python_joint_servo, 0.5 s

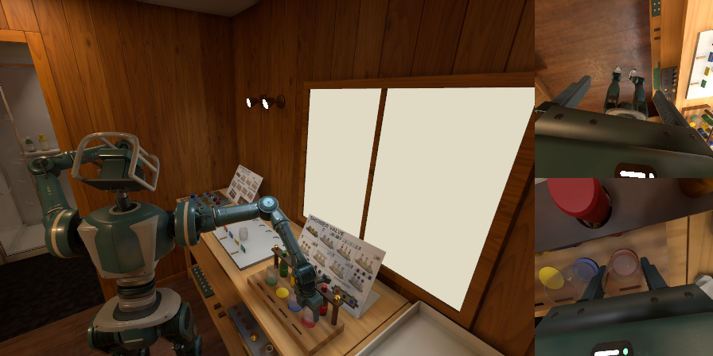R joints 138 80 70 85 -90 -65 -104, -171 -662 85, 7 -16 -98, -90 -43 0, 57. L joints 136 30 -104 94 -50 98 -118, 400 116 435, 0 0 -100, 0 -100 0, 110. Torso joints 468. Base. Camera -835 -391 893, 93 -15 -34, -16 -99 0
right.servo_j([2.412, 1.398, 1.228, 1.491, -1.566, -1.130, -1.823])
right.gripper.move(0.057)
left.servo_j([2.376, 0.529, -1.821, 1.643, -0.876, 1.707, -2.067])
left.gripper.move(0.110)
torso.move(0.468)
base.move(0.000, 0.000, 0.000)

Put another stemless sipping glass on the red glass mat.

right.servo_j([2.422, 1.415, 1.247, 1.481, -1.561, -1.102, -1.830])
right.gripper.move(0.051)
